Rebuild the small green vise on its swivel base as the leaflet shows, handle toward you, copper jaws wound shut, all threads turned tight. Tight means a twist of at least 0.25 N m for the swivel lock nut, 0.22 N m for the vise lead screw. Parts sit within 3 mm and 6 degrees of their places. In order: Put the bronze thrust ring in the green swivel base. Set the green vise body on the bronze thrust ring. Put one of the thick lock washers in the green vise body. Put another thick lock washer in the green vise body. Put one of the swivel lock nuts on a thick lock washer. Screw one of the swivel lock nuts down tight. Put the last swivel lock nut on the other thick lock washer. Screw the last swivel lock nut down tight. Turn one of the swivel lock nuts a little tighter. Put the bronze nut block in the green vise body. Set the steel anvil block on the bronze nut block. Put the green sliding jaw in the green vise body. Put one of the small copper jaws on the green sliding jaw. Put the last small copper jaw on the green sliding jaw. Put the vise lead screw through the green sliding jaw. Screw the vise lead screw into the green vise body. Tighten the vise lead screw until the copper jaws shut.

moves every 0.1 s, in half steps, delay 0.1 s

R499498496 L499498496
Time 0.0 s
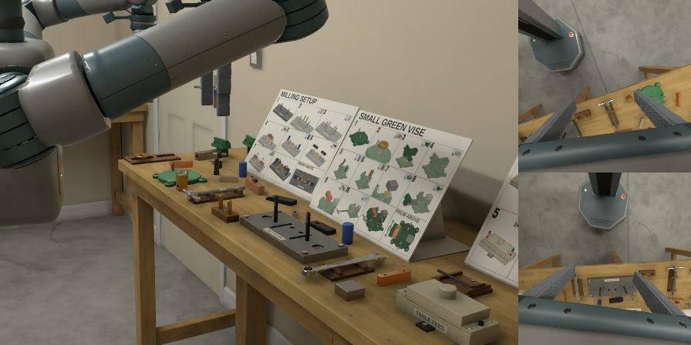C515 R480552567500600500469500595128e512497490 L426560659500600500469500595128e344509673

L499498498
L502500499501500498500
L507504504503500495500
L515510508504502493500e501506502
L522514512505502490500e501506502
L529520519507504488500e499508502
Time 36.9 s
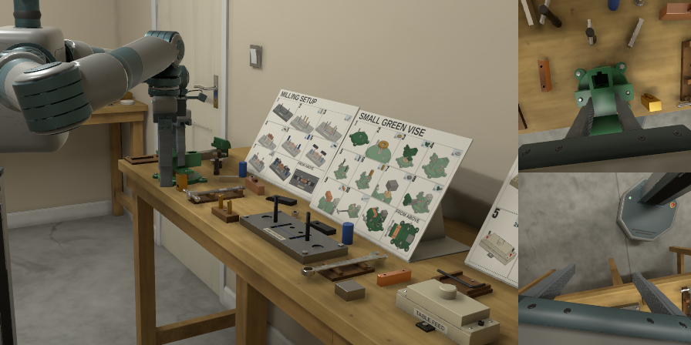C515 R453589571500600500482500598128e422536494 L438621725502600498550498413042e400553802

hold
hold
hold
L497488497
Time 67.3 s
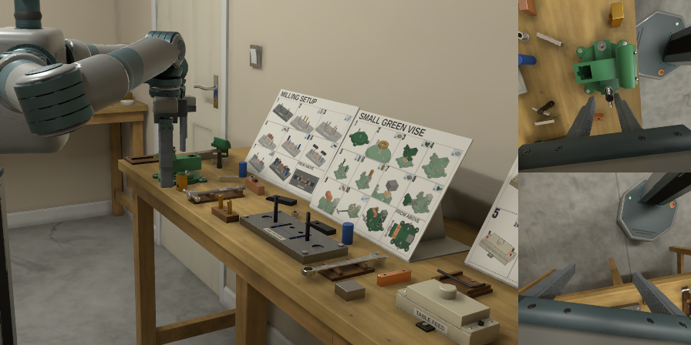C515 R453589571500600500482500598128e422537494 L434615742500600500414500450042e382547810

L531498528
L541498517
L541498490
L538500466
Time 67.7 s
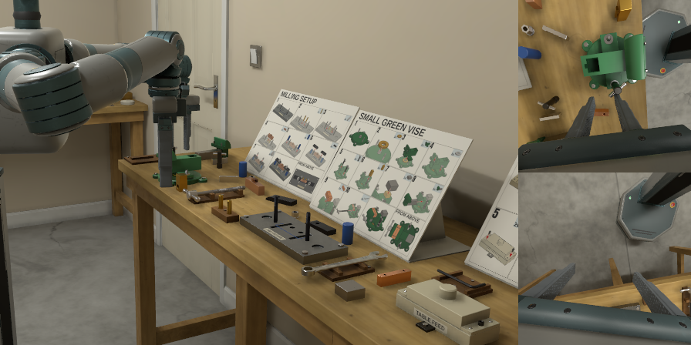C515 R453589571500600500482500598128e422537494 L437615746500600500414499450042e381547810

L536498447
L525498444e562500477
L504498449
L478498463
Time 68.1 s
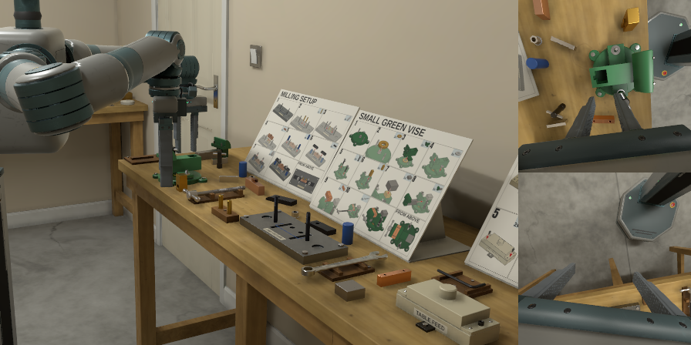C515 R453589571500600500482500598128e422537494 L443615740500600500414500450042e390548807

L464498469
L458498485
L457498509
L458498533
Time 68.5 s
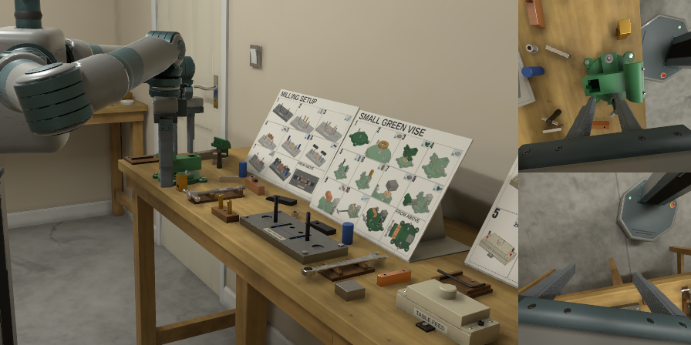C515 R453589571500600500482500598128e422537494 L440615735500600500414500450042e393547806

L459500552
L468500560
L490500551
L516498539
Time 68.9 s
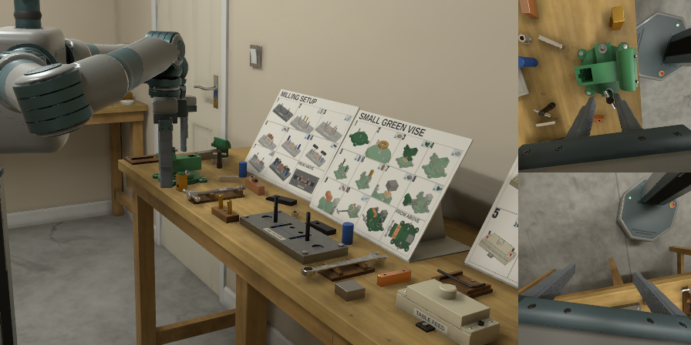C515 R453589571500600500482500598128e422537494 L434615741500600499414500450042e383547809

L534498530
L541498517
L541498490
L538498466
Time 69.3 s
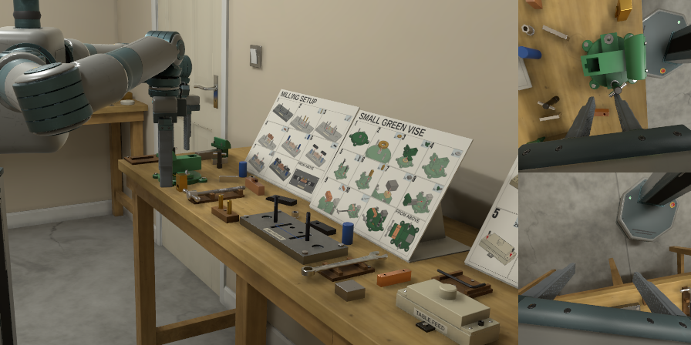C515 R453589571500600500482500598128e422537494 L437615746500600499414499450042e381547810

L536498447e572504474
L525498444e562502477
L502498451e541502484
L478498463e519500492
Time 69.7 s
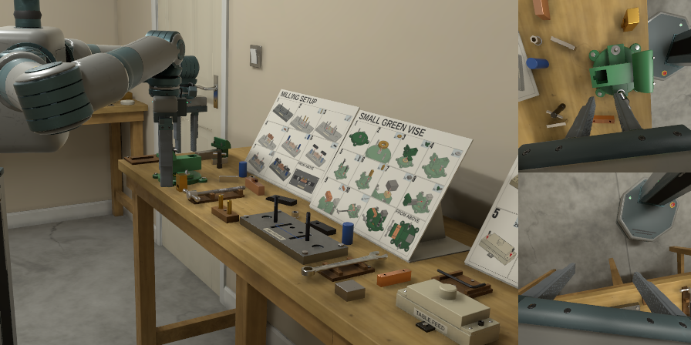C515 R453589572500600500482500598128e422536494 L443615740500600500414500450042e390547807

L464498469
L462498476
hold
hold
